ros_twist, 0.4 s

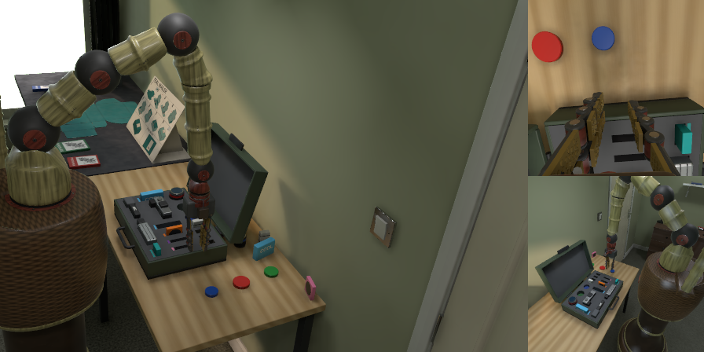R 472 -114 134, 0 0 -100, -99 16 0, 31. Base. Camera -272 -1371 1209, 54 69 -48, 82 -57 10

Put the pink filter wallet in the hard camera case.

twist: {linear: {x: 0.170, y: -0.163, z: -0.013}, angular: {x: 0.02, y: 0.02, z: -0.10}}
gripper: {position: 0.031}
cmd_vel: {linear: {x: 0.000, y: 0.000}, angular: {z: 0.000}}
